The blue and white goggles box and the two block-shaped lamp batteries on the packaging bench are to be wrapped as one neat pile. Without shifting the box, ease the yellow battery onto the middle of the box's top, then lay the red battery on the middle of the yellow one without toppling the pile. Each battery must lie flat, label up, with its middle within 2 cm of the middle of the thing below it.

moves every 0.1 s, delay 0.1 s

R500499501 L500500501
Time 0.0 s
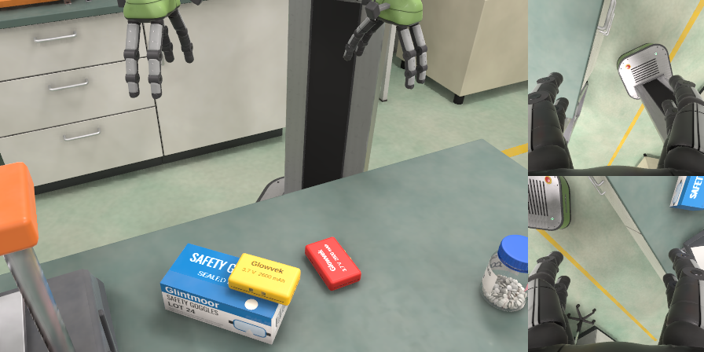C537 R459586435504600493478494403126t518426647i518574647m482574647r482426647e474555508 L559601472493600500433495574126t518574647i518426647m482426647r482574647e585566541

R500502501 L500502501
R500509501e500510500 L500509501e500510499
R501518502e500518500 L500517501e500518499
R501522502e500523500 L500522501e500522500
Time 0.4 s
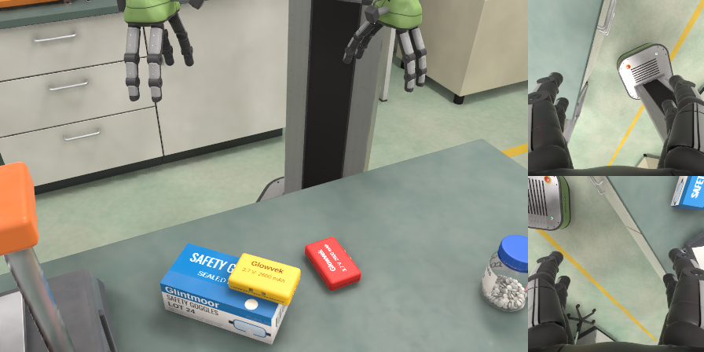C537 R459590436504600493478494403126t518426647i518574647m482574647r482426647e474559508 L559605472493600500433495574126t518574647i518426647m482426647r482574647e585570541

R500519501e500521499 L500520501e500521500
R500513501e500515499 L500514501e500515499
R500505501
hold
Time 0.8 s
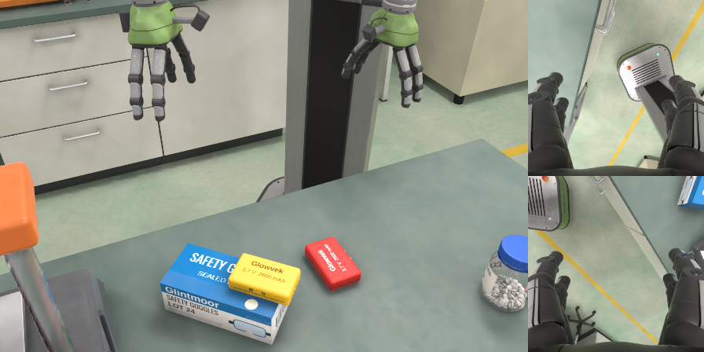C537 R459596435505600493478494403126t518426647i518574647m482574647r482426647e474565508 L559611472493600500433495574126t518574647i518426647m482426647r482574647e585576541

hold
hold
hold
L495500491498499501500e497508490
L489501479496497502500
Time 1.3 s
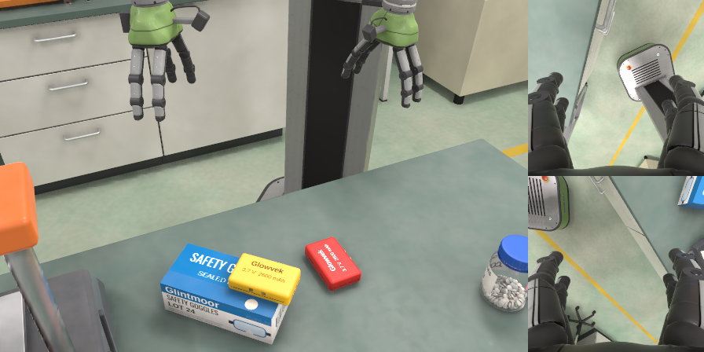C537 R459596436504600493478494403126t518426647i518574647m482574647r482426647e474565508 L559611472493600500433495574126t518574647i518426647m482426647r482574647e585577540

L483502468494496503500
L479501461493495504500
L477501457491494505500
L476501455491494506500
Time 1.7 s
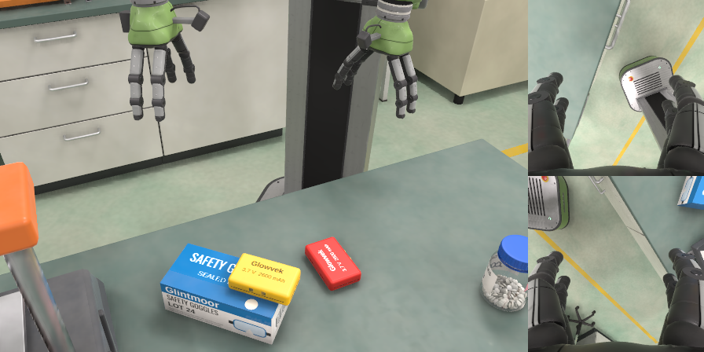C537 R459596435504600493478494403126t518426647i518574647m482574647r482426647e474565508 L551612458488599492429497570126t518574647i518426647m482426647r482574647e581582527

L475502455491494506500
L475501455490494505500
L475501454490494505500
L475501454490494505500
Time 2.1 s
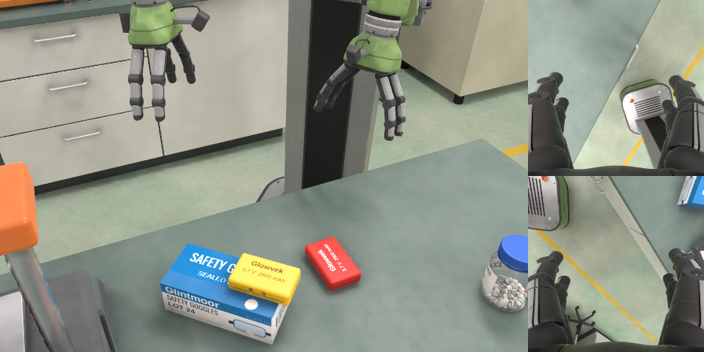C537 R459596435504600493478494403126t518426647i518574647m482574647r482426647e474565508 L540613438483596479423500564126t518574647i518426647m482426647r482574647e576586514

L475502455490494505500
L475502455490494506500
L476502454490494506500
L476501454490494505500
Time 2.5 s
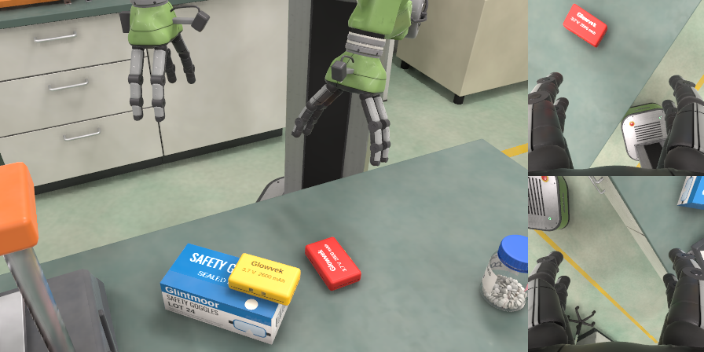C537 R459596435504600493478494403126t518426647i518574647m482574647r482426647e474565508 L530614419478592467418501557126t518574647i518426647m482426647r482574647e570587503

L475501455490494505500
L475501455489494506500
L476502454489493506500
L476502455490493505500
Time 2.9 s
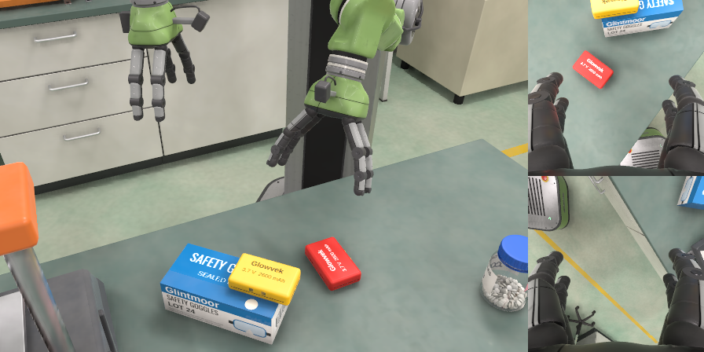C537 R459596435504600493478494403126t518426647i518574647m482574647r482426647e474565508 L519615399475585454413502550126t518574647i518426647m482426647r482574647e564586493

L475502455490494505500
L475502455490494505500
L477502458490494505500
L479501461491495505500
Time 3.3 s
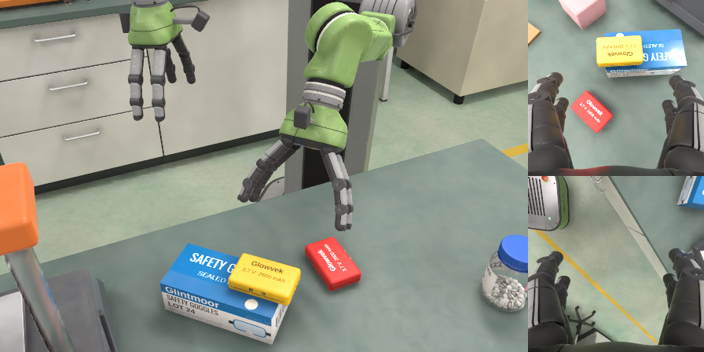C537 R459596435504600493478494403126t518426647i518574647m482574647r482426647e475565508 L509616380475578442409501541126t518574647i518426647m482426647r482574647e558581483

L483501469492496504500
L487500477494497503500
L493500488
hold
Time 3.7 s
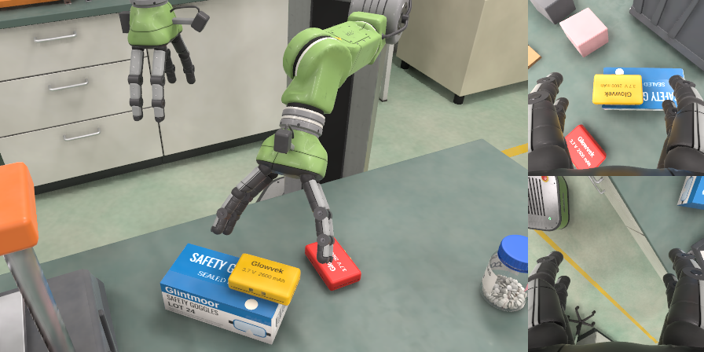C537 R459596435504600493478494403126t518426647i518574647m482574647r482426647e475565508 L502616367475572435407500536126t518574647i518426647m482426647r482574647e553576476

hold
hold
hold
hold
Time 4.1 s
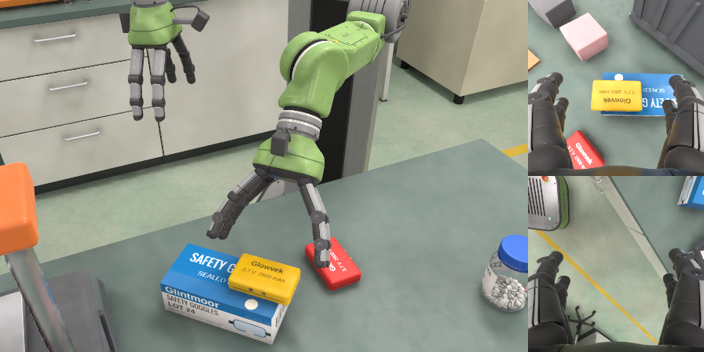C537 R459596436504600493478494403126t518426647i518574647m482574647r482426647e475565508 L502616367474571434407500536126t518574647i518426647m482426647r482574647e553577477

hold
L501499502
hold
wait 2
L497503495t500497500i500503500m500503500r500497500
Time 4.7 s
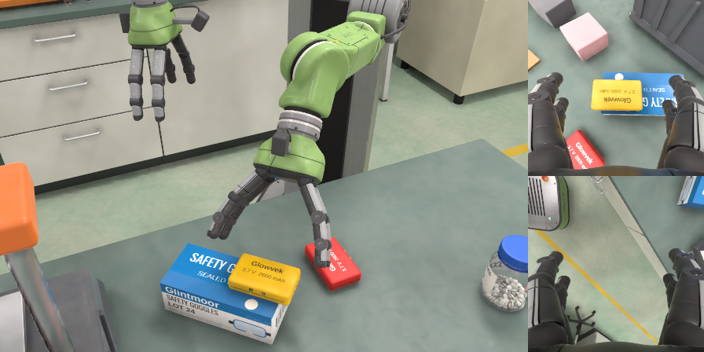C537 R459596435504600493478494403126t518426647i518574647m482574647r482426647e475565508 L502616367474571434407500536126t518574647i518426647m482426647r482574647e554577477

L494509490t500492500i500509500m500509500r500491500
L494514489t500488500i500512500m500512500r500488500
L496516492499500501500t500489500i500511500m500511500r500489500
L498515496t500492500i500511500m500511500r500489500
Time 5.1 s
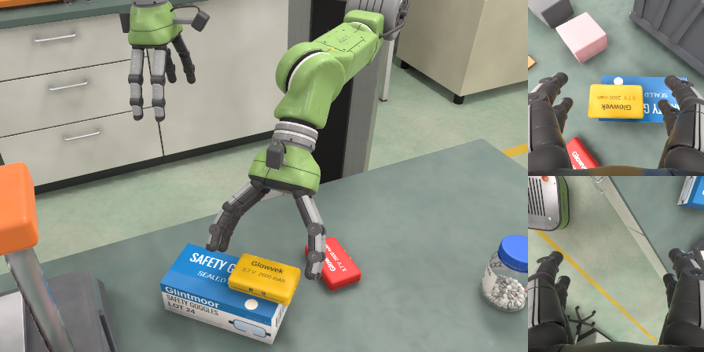C537 R459596435504600493478494403126t518426647i518574647m482574647r482426647e475565508 L500620363475571434407500536116t518566647i518434647m482434647r482566647e552574473

L500512500t500494500i500511500m500511500r500489500
L501505502t500495500i500511500m500511500r500489500
Lt500495500i500504500m500504500r500496500
Lt500493500i500504500m500504500r500501500
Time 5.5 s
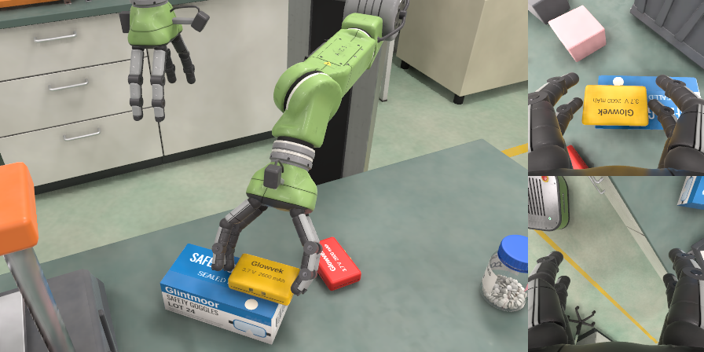C537 R459596435504600493478494403126t518426647i518574647m482574647r482426647e475565508 L499625362474570434407500536093t518556647i518447647m482447647r482553647e551574472

Lt500499500i500504500m500504500r500496500
Lt500493501i500519499m500520499r500480499
Lt500482500i500535495m500536495r500462495
Lt500474498i500541490m500545491r500453491
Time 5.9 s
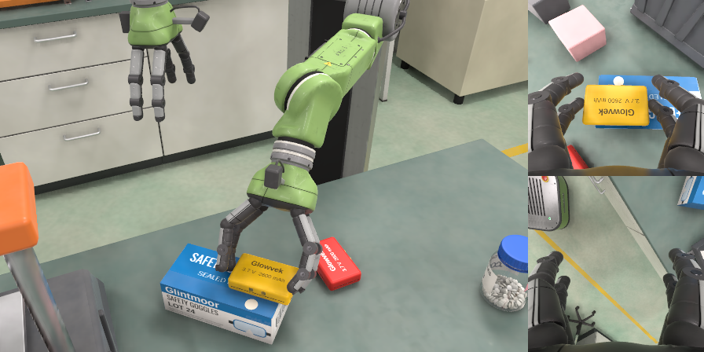C537 R459596435504600493478494403126t518426647i518574647m482574647r482426647e475565508 L499625362474570434407500536074t518550647i518459647m482450647r482551647e551574472

L500498502t500505499i500486500m500501500r500498500
Lt500512499r500498500
Li500468505m500502500
Lm500504500r500496500
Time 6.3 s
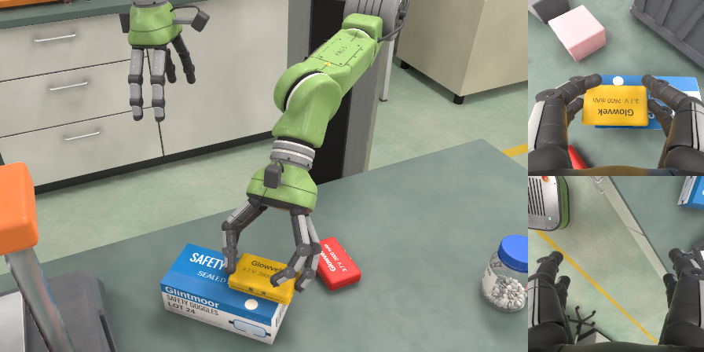C537 R459596435504600493478494403126t518426647i518574647m482574647r482426647e475565508 L499625362474570434407500536070t518546647i518460647m482448646r482551647e551574472

Lt500501500m500505500
L500497502r500495500
L497495502m500506500r500494500
L492494503m500506500
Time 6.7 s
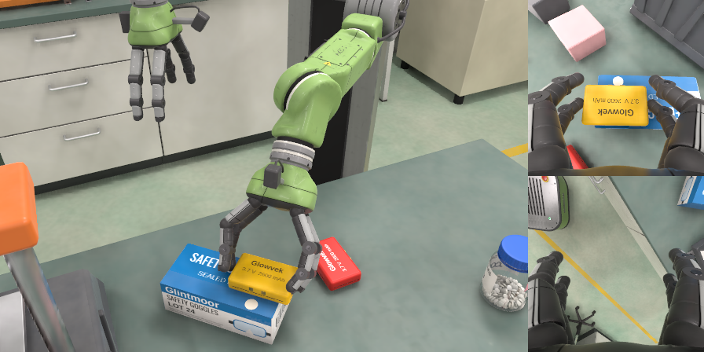C537 R459596435504600493478494403126t518426647i518574647m482574647r482426647e475565508 L499625362474570434407500536080t518548646i518452647m482449646r482551646e551574472

L487496505m500507500r500493500
L483498506
L480499506m500508500r500492500
L480498506
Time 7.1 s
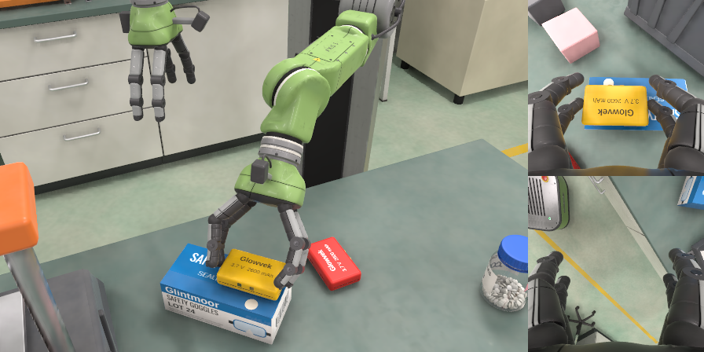C537 R459596435504600493478494403126t518426647i518574647m482574647r482426647e475565508 L493624363474570434407500536080t518548646i518452647m482449646r482551646e547571472

L482499506m500509500
L486500505r500491500
L492502504m500510500
L497502503r500490500
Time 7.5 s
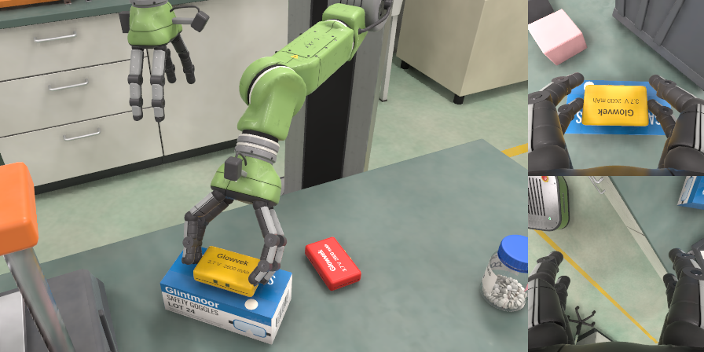C537 R459596435504600493478494403126t518426647i518574647m482574647r482426647e475565508 L486624365474570434407500536080t518548646i518452647m482449646r482551646e543568471

L500500502
Lm500511501r500489500
hold
Lm500512501r500488500
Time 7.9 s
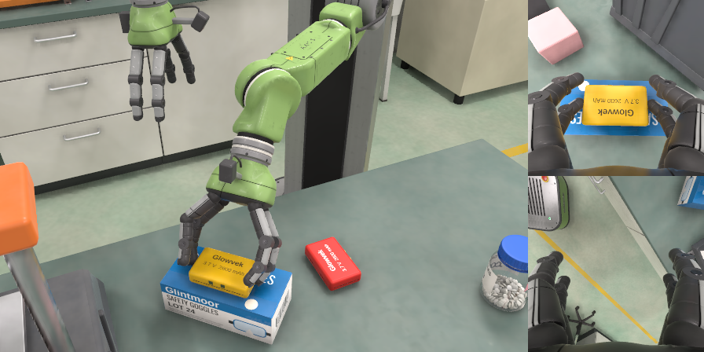C537 R459596435504600493478494403126t518426647i518574647m482574647r482426647e475565508 L485625365474570434407500536080t518548646i518452647m482449646r482551646e543568471

Lm500512500
hold
L502498502m500513500r500487500
hold
Lm500514500r500486500
hold
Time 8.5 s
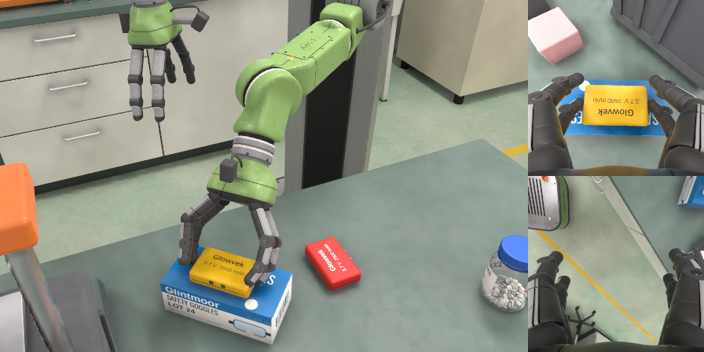C537 R459596435504600493478494403126t518426647i518574647m482574647r482426647e475565508 L486625365474570434407500536080t518548646i518452647m482449647r482551646e543568471

Lm500514499r500485500
Lt500504501i500495500m500511500r500489501
Lt500510501i500490500m500504501r500495502
L501498502t500515500i500485500m500496502r500503502
L501497502t500516499i500483499m500488502r500511502
L501497502t500517499i500483499m500480501r500519501
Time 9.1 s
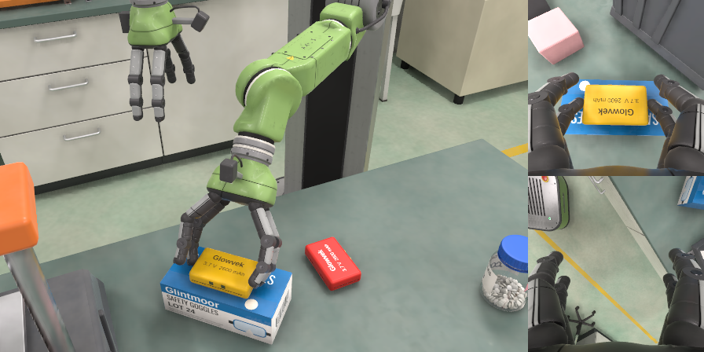C537 R459596435504600493478494403126t518426647i518574647m482574647r482426647e475565508 L485625365474570434407500536104t518560647i518441647m482447648r482553648e543568471

L501497502t500511500m500481499r500519499
L502496502r500512498
L502488502m500496498r500505498
L504480503
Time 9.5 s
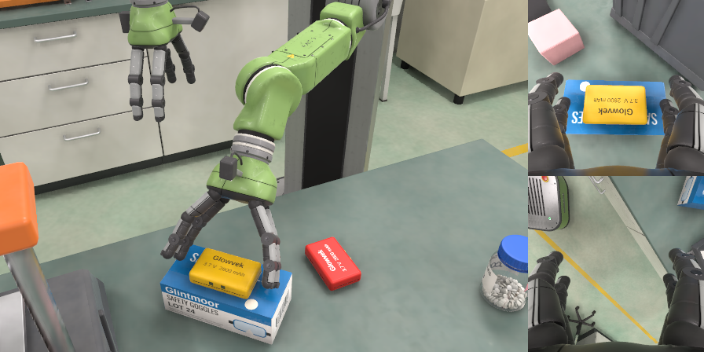C537 R459596435505600493478494403126t518426647i518574647m482574647r482426647e475565508 L486623365474570434407500536126t518574647i518426646m482427648r482573648e544568472

L512472506500504500500e511509505
L521472511501509499500e520516508
L531478515501514499500e527521510
L537486517501517500500
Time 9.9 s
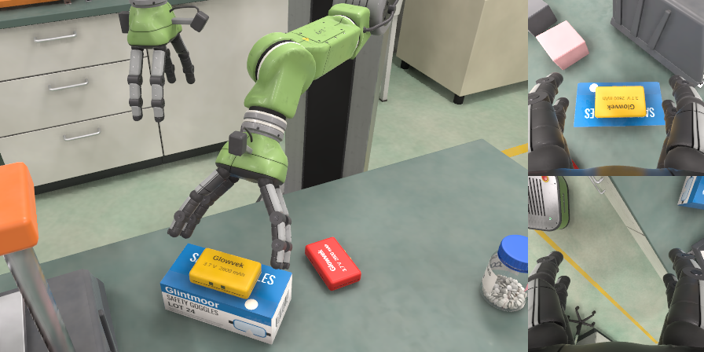C537 R459596435505600493478494403126t518426647i518574647m482574647r482426647e474565508 L491613368469571436410500544126t518574647i518426646m482426647r482574647e551575476

L541495518501518500500
L541499518500519500500
L540505518500519499500
L540510518501519499500
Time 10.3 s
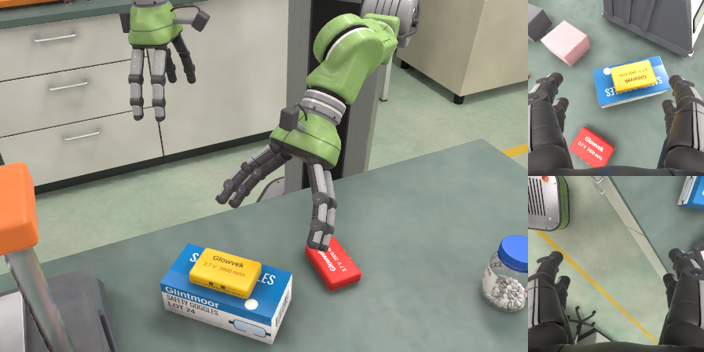C537 R459596435505600493478494403126t518426647i518574647m482574647r482426647e474565508 L507611375454571446424500565126t518574647i518426646m482426646r482574647e564583481

L538516517501518500500
L535521516501518500500
L531527514501518499500
L527529512501517499500
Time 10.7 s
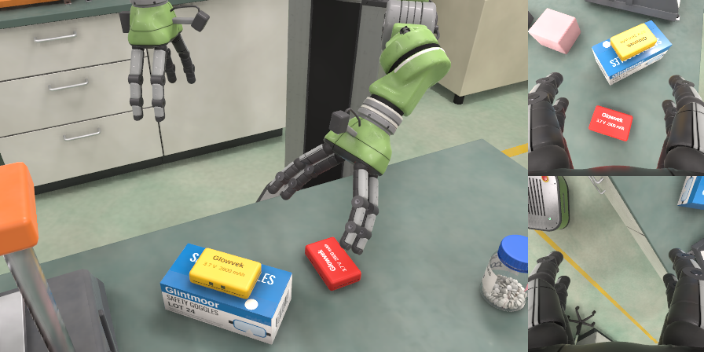C537 R459596435505600493478494403126t518426647i518574647m482574647r482426647e474565508 L521618382443572460443501582126t518574647i518426646m482426646r482574647e573586482

L521527510501515500500
L516520508501511500500
L509511505500506500500
L503503503500502500500
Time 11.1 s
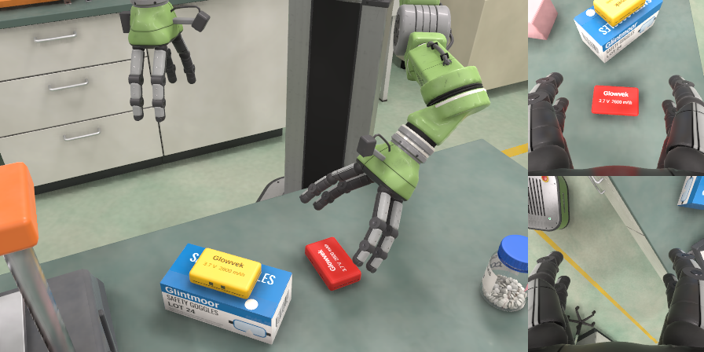C537 R459596435504600493478494403126t518426647i518574647m482574647r482426647e474565508 L529629386437572472459500591126t518574647i518426646m482426646r482574647e577587481

hold
hold
hold
hold
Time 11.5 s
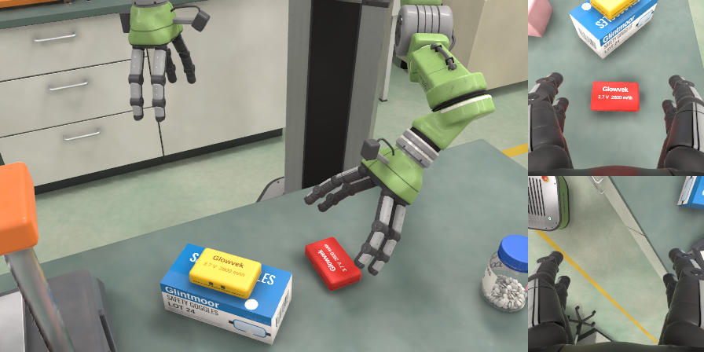C537 R459596435504600493478494403126t518426647i518574647m482574647r482426647e474565508 L530629386436572472460500592126t518574647i518426646m482426646r482574647e577587481

L499500500
hold
hold
hold
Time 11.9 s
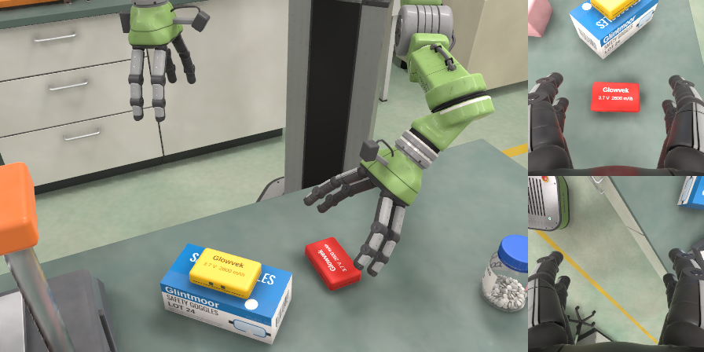C537 R459596435504600493478494403126t518426647i518574647m482574647r482426647e474565508 L529629386437572472460500592126t518574647i518426646m482426646r482574647e577587480

L494506499t500494500i500507501m500506500r500494500
L489513497t500489500i500512501m500512500r500489500
L489519497t500489500i500512500m500512500r500489500
L492520498500500499500t500491499i500511499m500511499r500489499
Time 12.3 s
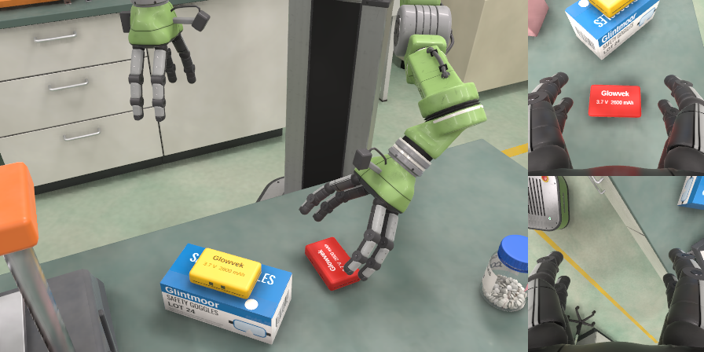C537 R459596435504600493478494403126t518426647i518574647m482574647r482426647e474565508 L527633385436572473460500592115t518566647i518435647m482435647r482566647e576586479

L496519500t500494500i500510500m500511500r500489500
L498514502t500495500i500511500m500512500r500489500
L500507502t500495500i500505500m500506500r500495500
Lt500493500i500504500m500505500r500496500
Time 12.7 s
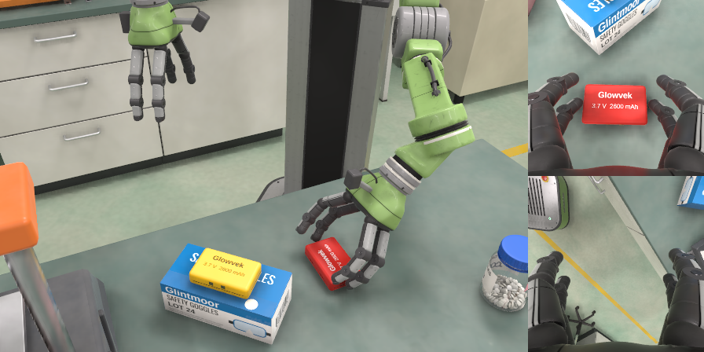C537 R459596435504600493478494403126t518426647i518574647m482574647r482426647e475565508 L525640384437573473461500592094t518557647i518448647m482448647r482553647e575587478

Lt500492500i500503500m500499500r500501500
Lt500498500i500511500m500512500r500489500
Lt500488501i500528498m500529498r500471498
Lt500487500i500528497m500531497r500469497
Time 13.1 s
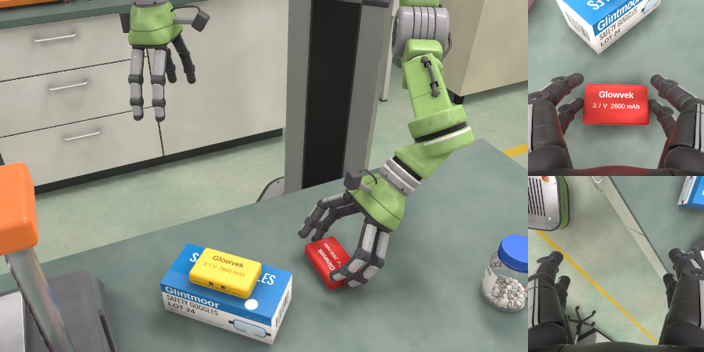C537 R459596435504600493478494403126t518426647i518574647m482574647r482426647e474565508 L525640384437573473460500592074t518549647i518459647m482450647r482551647e575587478

Lt500480499i500531494m500540493r500459494
L500496501t500515499i500482501m500502500r500496500
L500488501t500510500m500502500r500495500
L499478501m500503500r500494500
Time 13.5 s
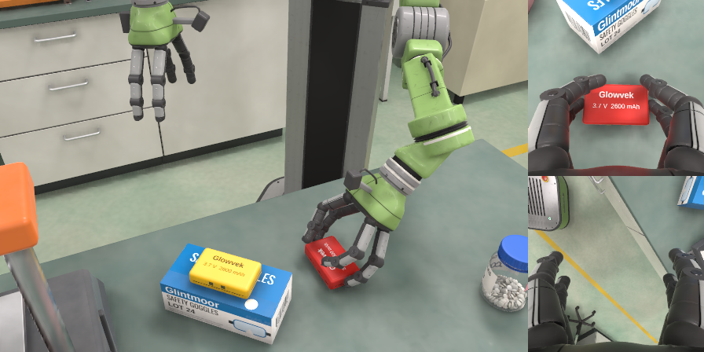C537 R459596435504600493478494403126t518426647i518574647m482574647r482426647e474565508 L525640384437573473460500592056t518544648i518472646m482450647r482551647e575587478

L499467501500497500500t500498499m500505500r500493500
L497459501500492500500m500506500r500492500
L493456500500487500500i500499500m500507500r500492500
L487457497500483501500m500508500r500491500
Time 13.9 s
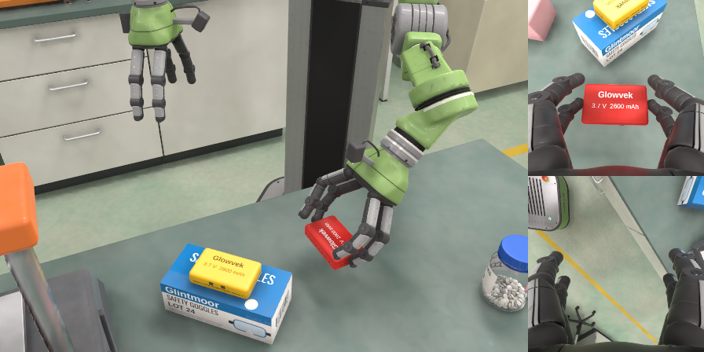C537 R459596435504600493478494403126t518426647i518574647m482574647r482426647e474565508 L524626384440573468453500588077t518547647i518453647m482449646r482551646e575586480

L477464492500482501500m500509500r500491500
L468472487499482500500m500510500r500490500
L461484483499482500500m500511500r500489500
L458494482500481500500m500512500
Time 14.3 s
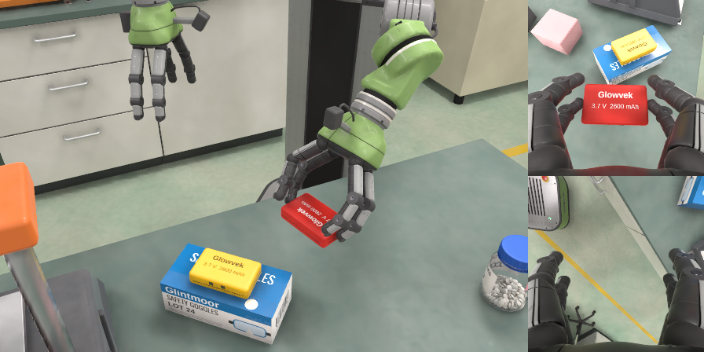C537 R459596435504600493478494403126t518426647i518574647m482574647r482426647e474565508 L514613379449572453432500574077t518547647i518453647m482449646r482551646e569583482

L457500482500481500500r500488500
L457502482499481500500m500513500r500487500
L458503483499482500500m500514500
L462502485499483500500r500486499
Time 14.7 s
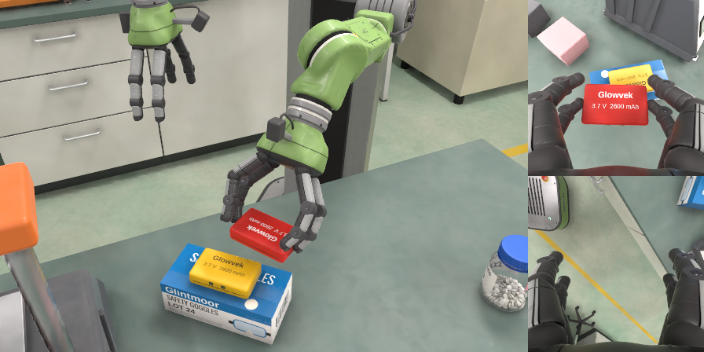C537 R459596435504600493478494403126t518426647i518574647m482574647r482426647e475565508 L495614369465573441414499550078t518547647i518453647m482449646r482550646e553574475

L469501488499486499500m500515500r500485499
L478501492499490499500m500516500
L489500497499495500500r500484500
Lm500517500
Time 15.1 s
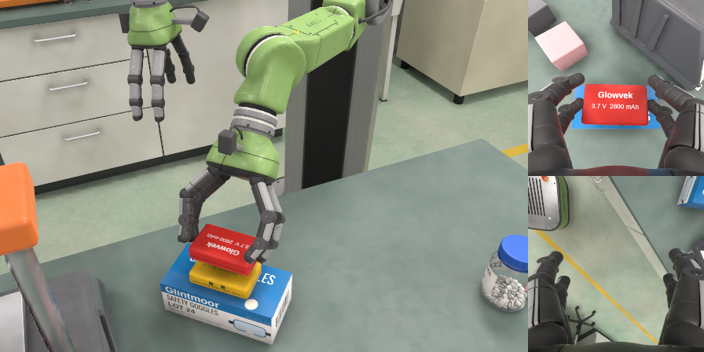C537 R459596435504600493478494403126t518426647i518574647m482574647r482426647e475565508 L485614365474572436407500537077t518547647i518453647m482449646r482550646e544566471

L502499502m500518500r500483500
Lm500519499r500482499
hold
Lm500520499r500481499
